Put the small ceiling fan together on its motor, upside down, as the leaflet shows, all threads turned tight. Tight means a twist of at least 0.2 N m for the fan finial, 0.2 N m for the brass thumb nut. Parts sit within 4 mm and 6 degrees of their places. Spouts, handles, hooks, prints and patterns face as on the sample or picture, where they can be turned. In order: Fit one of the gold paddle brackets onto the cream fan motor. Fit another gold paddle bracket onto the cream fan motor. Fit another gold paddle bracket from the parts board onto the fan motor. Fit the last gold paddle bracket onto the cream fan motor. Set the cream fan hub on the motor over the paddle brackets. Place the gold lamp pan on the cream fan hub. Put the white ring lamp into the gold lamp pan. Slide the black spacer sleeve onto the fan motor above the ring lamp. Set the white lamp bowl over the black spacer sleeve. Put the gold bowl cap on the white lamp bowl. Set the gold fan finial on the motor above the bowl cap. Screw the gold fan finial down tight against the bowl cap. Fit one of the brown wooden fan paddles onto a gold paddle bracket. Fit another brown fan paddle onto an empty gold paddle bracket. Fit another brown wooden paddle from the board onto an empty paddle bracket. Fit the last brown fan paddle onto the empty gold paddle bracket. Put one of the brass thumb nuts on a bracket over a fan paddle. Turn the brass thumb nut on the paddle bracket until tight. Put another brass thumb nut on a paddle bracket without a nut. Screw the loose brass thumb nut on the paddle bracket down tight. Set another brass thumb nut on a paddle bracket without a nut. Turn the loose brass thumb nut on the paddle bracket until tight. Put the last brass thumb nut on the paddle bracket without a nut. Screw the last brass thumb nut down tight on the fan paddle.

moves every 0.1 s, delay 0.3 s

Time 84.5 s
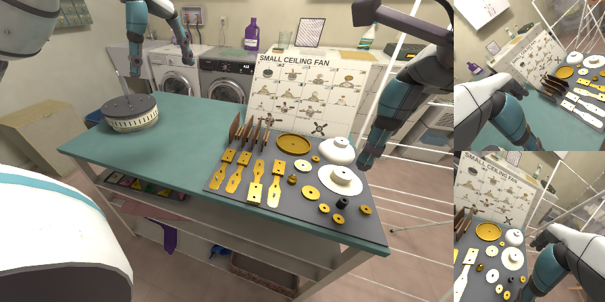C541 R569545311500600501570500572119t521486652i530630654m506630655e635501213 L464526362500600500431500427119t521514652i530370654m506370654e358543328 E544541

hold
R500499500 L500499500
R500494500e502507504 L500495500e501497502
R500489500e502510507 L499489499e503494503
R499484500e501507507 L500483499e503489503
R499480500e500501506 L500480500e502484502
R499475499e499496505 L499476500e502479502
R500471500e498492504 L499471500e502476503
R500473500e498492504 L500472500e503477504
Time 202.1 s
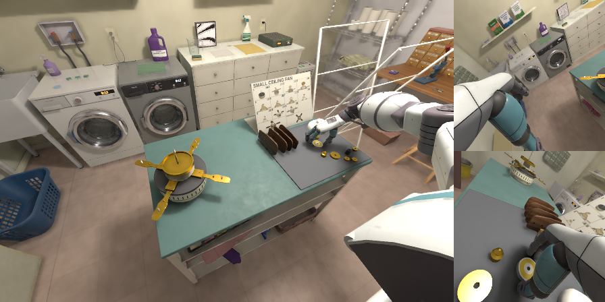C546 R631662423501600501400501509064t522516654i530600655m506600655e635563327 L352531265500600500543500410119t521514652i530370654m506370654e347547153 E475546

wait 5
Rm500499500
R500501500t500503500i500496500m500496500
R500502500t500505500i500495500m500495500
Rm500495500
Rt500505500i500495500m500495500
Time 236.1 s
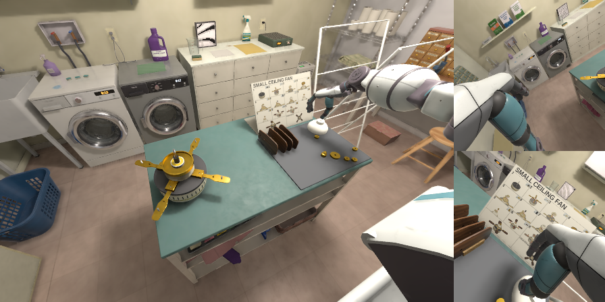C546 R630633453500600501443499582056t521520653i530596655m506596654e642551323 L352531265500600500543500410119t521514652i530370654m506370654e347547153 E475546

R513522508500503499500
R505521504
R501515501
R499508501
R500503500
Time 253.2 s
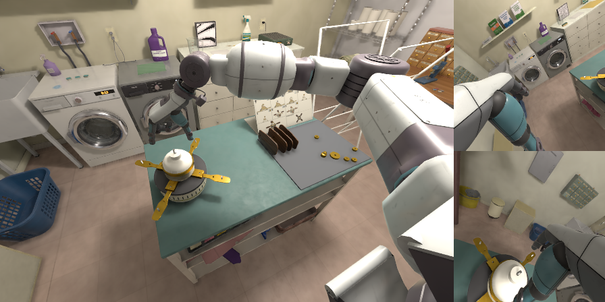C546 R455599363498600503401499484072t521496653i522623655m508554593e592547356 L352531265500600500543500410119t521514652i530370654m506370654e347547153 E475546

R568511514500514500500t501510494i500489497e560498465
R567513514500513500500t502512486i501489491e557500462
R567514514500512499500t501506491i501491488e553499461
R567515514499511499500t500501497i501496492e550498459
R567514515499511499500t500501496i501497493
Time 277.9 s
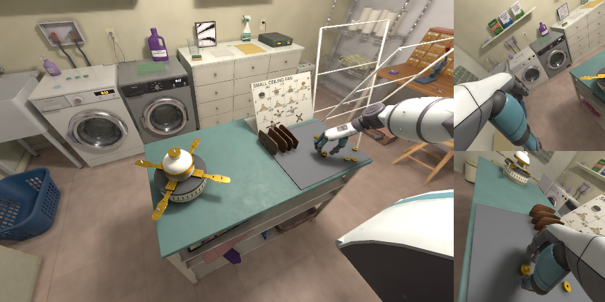C546 R632658403501600501403501526038t521529653i534587655m509588654e656549304 L352531265500600500543500410119t521514652i530370654m506370654e347547153 E475546

R500506500
R500505500
R500504500
R500503500
R500502500
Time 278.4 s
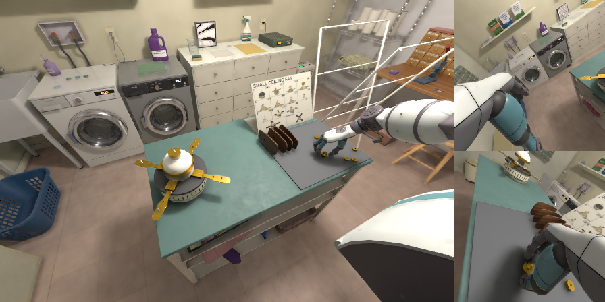C546 R632661403501600501403501526038t521529653i534587655m509588654e655550305 L352531265500600500543500410119t521514652i530370654m506370654e347547153 E475546

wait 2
Rt500503500i500496500m500497500
Rt500505500i500495500m500495500
Ri500494500
Rt500505500i500494500m500495500
Rt500504500i500494500m500495500
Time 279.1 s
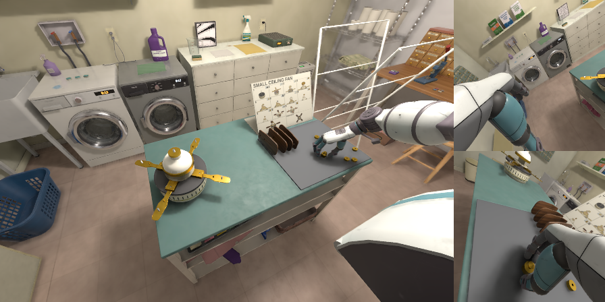C546 R632662403501600501403501526037t521529653i534586655m509587654e655550306 L352531265500600500543500410119t521514652i530370654m506370654e347547153 E475546

Rt500504500i500494500m500495500
Rt500504500i500494500m500495500
Rt500505500i500494500m500495500
Rt500500499i500499500m500495500
Rt500503499i499498499m500499500
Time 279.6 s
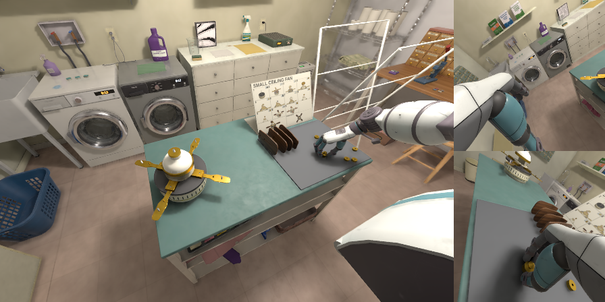C546 R632662403501600501403501526022t521535653i534577655m509579654e655550306 L352531265500600500543500410119t521514652i530370654m506370654e347547153 E475546

Rt501508498i499496498m500499499
Rt501513497i499494498m500498498
R500499500t501510498i499495499
R500496500
R500491501
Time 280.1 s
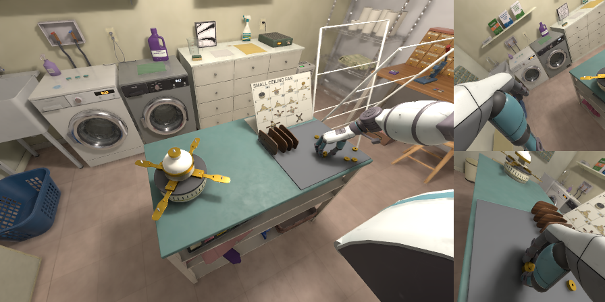C546 R632662403501600501403501526019t521536653i534574655m509576655e655550306 L352531265500600500543500410119t521514652i530370654m506370654e347547153 E475546

R500485501i499494498m500496499
R499484500t501509498
R500486499
R500491499
Rt502510498m500496498
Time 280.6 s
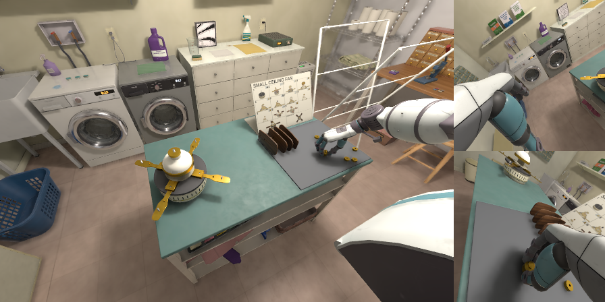C546 R632659403501600501403501525017t521538653i534574655m509576654e656549305 L352531265500600500543500410119t521514652i530370654m506370654e347547152 E475546

R500499501i499494498
hold
hold
R499493499t502511497
R497486499500499500500
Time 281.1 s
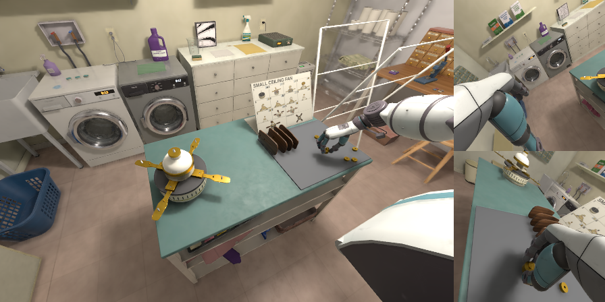C546 R632655403501600501403501526017t521538653i534574655m509576654e657547303 L352531265500600500543500410119t521514652i530370654m506370654e347547153 E475546

R489477497500495500500i499493498
R477472495499489501500
R460469491499485501500m500495498
R447470488500484500500
R438473486500484500500
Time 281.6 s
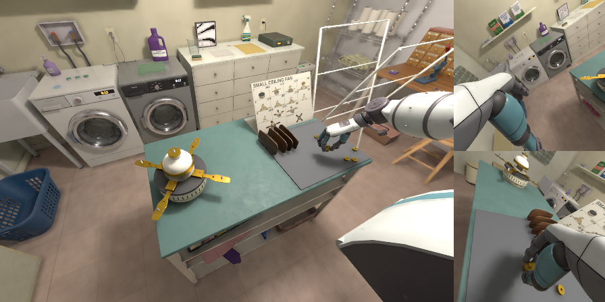C546 R630650403501600501403501523016t521538653i534574655m509576654e657546302 L352531265500600500543500410119t521514652i530370654m506370654e347547153 E475546

R435474485500485501500
R433477485499486501500
R433479485499487501500
R432481485499488501500
R432481485499488501500
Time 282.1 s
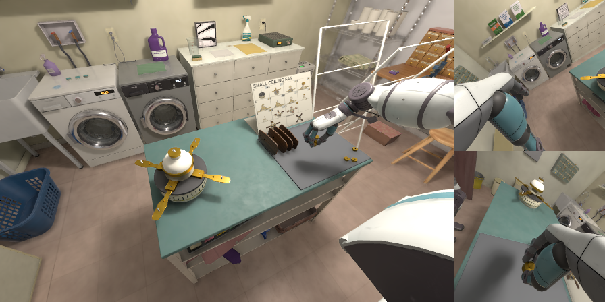C546 R604636397500600501400500497016t521538653i535574655m509576654e658544302 L352531265500600500543500410119t521514652i530370654m506370654e347547153 E475546

R432481485500488501500e485506522
R432482484500488501500
R432482485500489501500
R432485484499489500500
R432484485499489500500e472510532
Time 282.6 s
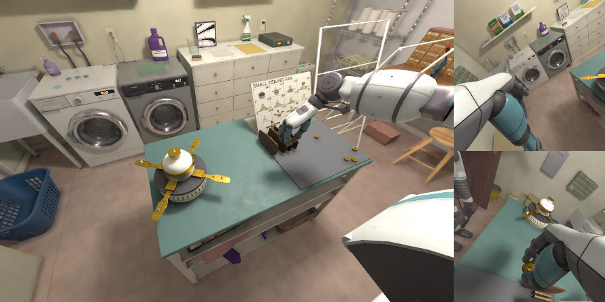C546 R570626389500600501403500475016t521538653i535574655m509576654e653547310 L352531265500600500543500410119t521514652i530370654m506370654e347547153 E475546

R432484484499489501500e468509534
R432484484500489501500e466507534
R431485484500489501500
R431484484500489501500
R432485484499488500500e452508536
